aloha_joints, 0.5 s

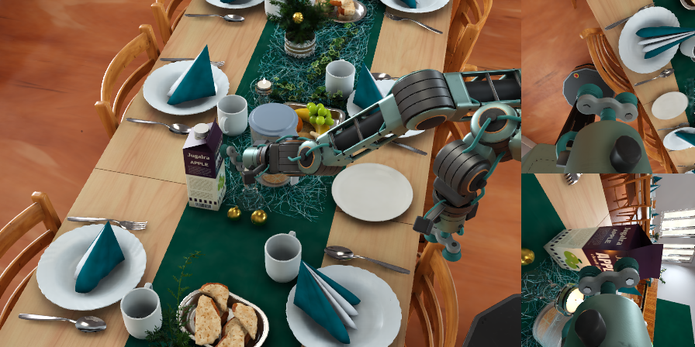R joints 110 5 -28 80 24 11 135, 651 -628 176, 44 -79 -44, 30 -33 89, 0. L joints 138 -15 53 69 57 -61 -3, 524 -76 360, 0 0 -100, 0 -100 0, 40. Torso joints 589. Camera 1214 495 1390, -35 -61 -71, -86 51 -1
[2.416, -0.267, 0.924, 1.208, 0.995, -1.060, -0.052, 1.00, 1.920, 0.087, -0.497, 1.405, 0.420, 0.183, 2.356, 0.00, 0.589]

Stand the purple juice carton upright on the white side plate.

[2.416, -0.268, 0.922, 1.206, 0.995, -1.062, -0.053, 1.00, 1.828, 0.178, -0.509, 1.244, 0.382, 0.161, 2.312, 0.00, 0.589]
